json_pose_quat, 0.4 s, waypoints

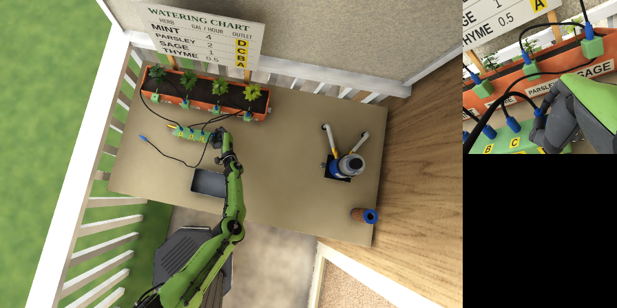R 426 -629 45, 80 24 -55, 30 -95 1, 2, tips 20 35 106, 18 58 107, 7 45 62, -10 43 55. Base. Camera 155 -510 1234, 12 -10 -99, -69 -73 -1
{"arm": {"position": [0.426, -0.629, 0.045], "rotation": [0.065, -0.871, -0.136, -0.468], "gripper": 0.002, "thumb": [0.020, 0.035, 0.106], "index": [0.018, 0.058, 0.107], "middle": [0.007, 0.045, 0.062], "ring": [-0.010, 0.043, 0.055]}, "base": [0.000, 0.000, 0.000]}

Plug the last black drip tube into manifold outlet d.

{"arm": {"position": [0.422, -0.628, 0.041], "rotation": [0.066, -0.873, -0.132, -0.464], "gripper": 0.000, "thumb": [0.019, 0.048, 0.099], "index": [0.021, 0.045, 0.100], "middle": [0.007, 0.045, 0.063], "ring": [-0.010, 0.042, 0.056]}}
